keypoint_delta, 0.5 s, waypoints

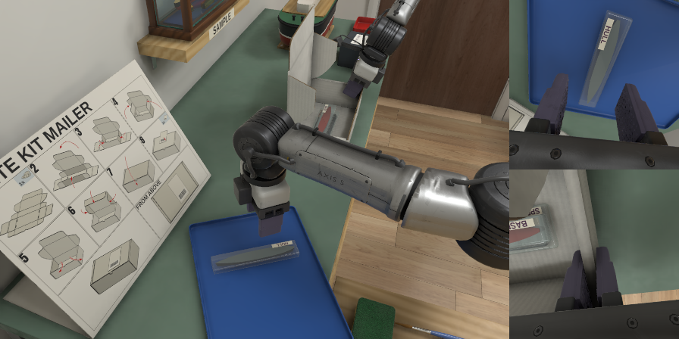R 265 593 998, -32 94 12, 33 0 94, 9. L 16 547 495, 0 100 1, 34 0 -94, 51. Base. Camera 1451, 0 66 75, 100 0 0

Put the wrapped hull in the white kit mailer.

R500500500502500504499500496 L483535481491500495505501499 B500500500
